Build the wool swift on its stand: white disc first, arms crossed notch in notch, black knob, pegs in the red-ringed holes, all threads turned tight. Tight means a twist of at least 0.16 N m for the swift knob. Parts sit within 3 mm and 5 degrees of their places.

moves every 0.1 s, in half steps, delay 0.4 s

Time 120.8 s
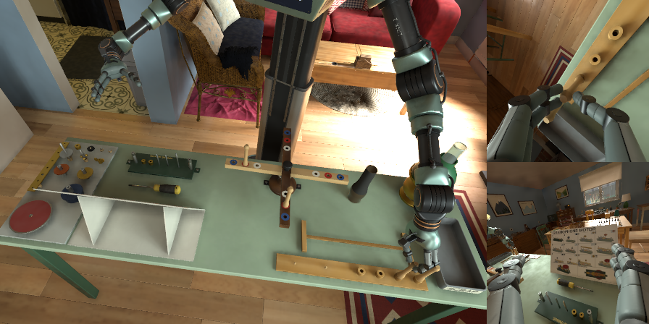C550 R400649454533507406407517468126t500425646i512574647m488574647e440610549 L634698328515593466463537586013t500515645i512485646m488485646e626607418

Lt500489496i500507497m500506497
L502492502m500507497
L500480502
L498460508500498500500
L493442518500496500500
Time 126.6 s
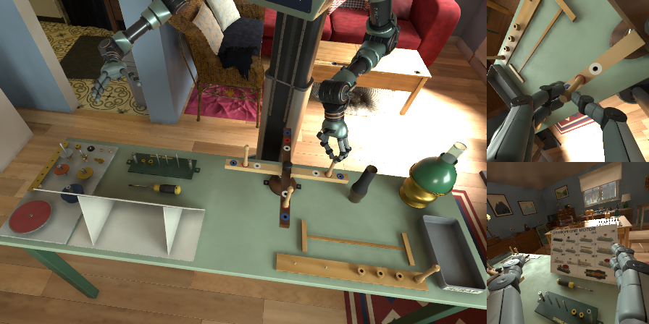C550 R400649454533507406407517468126t500425646i512574647m488574647e440610548 L589680412523593472442536573008t500513645i512488646m488487646e625612489

L502488500t500504500i500496500m500496500
L502478500t500507500i500492500m500493500
L505462488500502500500t500507500
L510452470500504500500
L519454441500506502500
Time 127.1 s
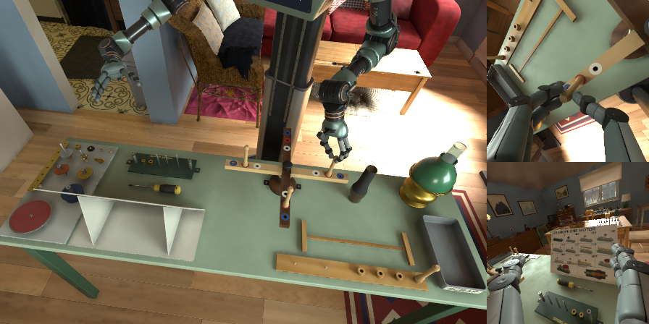C550 R400649454533507406407517468126t500425646i512574647m488574647e440610548 L589680412523593472442536573014t500516645i512485646m488484646e625612489

L529472413500508502500
L538484394500508500500
L542490392500506500500
L546494398500506500500
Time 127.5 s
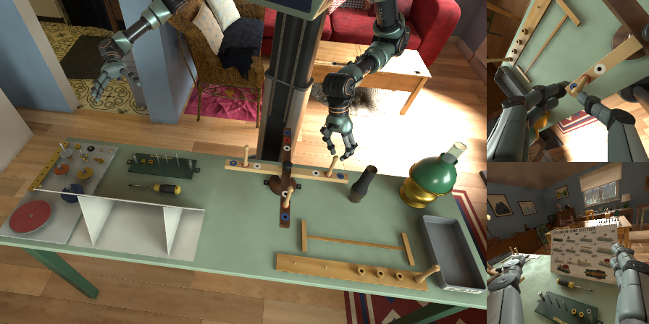C550 R400649454533507406407517468126t500425646i512574647m488574647e440610548 L589672408522593471444537574028t500523645i512478646m488478646e631610483

L547496402500508500500
L551498405500508500500
L555500405500506500500
L561504407500506500500
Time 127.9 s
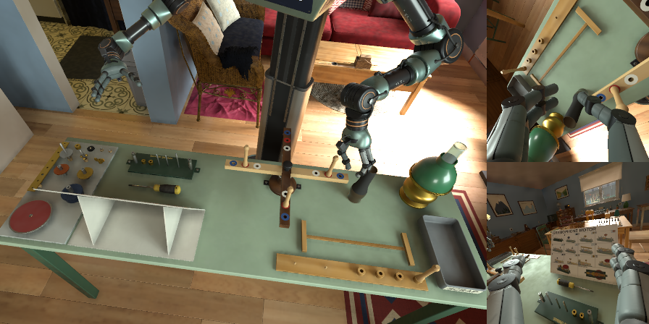C550 R401649454533507406407517468126t500425646i512574647m488574647e440610548 L597669388521593470447536577028t500523645i512478646m488478646e649598450

L565506411498508500500
L569508412498508500500
L571510416498508500500
L575514418500506500500
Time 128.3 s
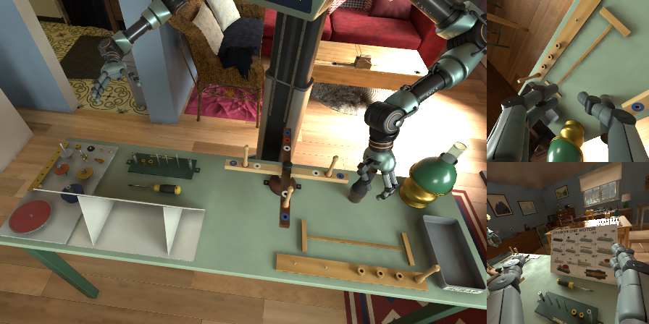C550 R400649454533507406407517468126t500425646i512574647m488574647e440610548 L608669368520593470451536579028t500523645i512478646m488478646e654580428

L578518422500506500500
L578524428498506500500
L580526430498508500500
L582536434498508500500
